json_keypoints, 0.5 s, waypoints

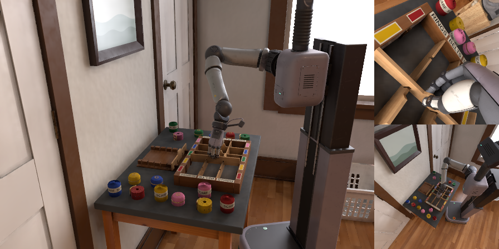R 378 10 68, -1 -23 -97, 51 84 -20, 0, tips 12 30 106, 18 41 101, 4 45 105, -10 45 101. Base. Camera 659 1192 679, -12 -92 -36, -99 14 -2
{"arm": {"points": [378.4, 37.0, 184.6, 372.7, 1.2, 69.8, 382.9, 18.2, 65.8], "thumb": [12.1, 30.2, 105.5], "index": [18.3, 40.9, 100.8], "middle": [3.6, 45.1, 104.8], "ring": [-9.8, 45.0, 101.3]}, "base": [0.0, 0.0, 0.000]}

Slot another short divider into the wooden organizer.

{"arm": {"points": [374.3, 38.6, 175.8, 373.5, 0.2, 61.7, 383.8, 16.9, 57.8], "thumb": [15.2, 48.3, 99.4], "index": [16.1, 29.1, 93.4], "middle": [3.7, 43.9, 104.2], "ring": [-9.6, 42.9, 100.5]}, "base": [-0.1, 0.1, 0.000]}
